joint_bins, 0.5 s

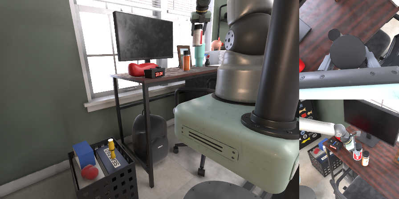R joints 38 13 -3 93 2 43 -3, 491 -388 1009, 40 -33 -86, -64 -77 0, 59. Torso joints 356. Base. Camera -128 449 872, 79 -54 -29, -58 -81 -6

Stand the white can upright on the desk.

143 191 129 53 130 141 128 113 128 128 128 128
